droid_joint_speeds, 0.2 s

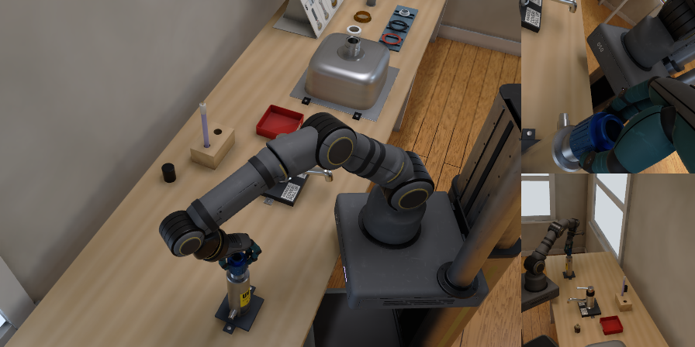R joints -10 42 23 69 -11 108 -173, 425 146 218, 0 0 -100, -91 -42 0, 35, tips 13 15 104, 18 63 105, 3 62 105. Torso joints 538. Base. Camera 397 707 1138, -2 -66 -75, -100 3 1

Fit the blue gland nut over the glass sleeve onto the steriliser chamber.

[0.15, 0.07, 0.28, 0.05, -0.21, -0.03, 0.00, 0.75, 0.000, 0.000, 0.000, 0.000, 0.000, 0.000, 0.000, 0.000, 0.000, -0.001, 0.000, 0.000, 0.00]
